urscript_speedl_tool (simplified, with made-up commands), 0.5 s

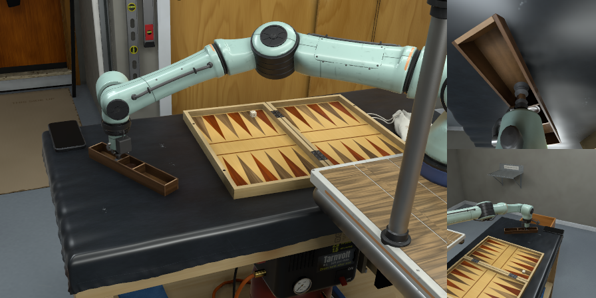R -240 671 1177, 0 100 0, 78 0 63, 0. Camera 670, 1 46 89, 100 -3 0

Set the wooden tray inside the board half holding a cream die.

speedl(in_tool([-0.002, 0.009, -0.084, 0.00, 0.00, 0.00]), a=5)
rq_move(255)
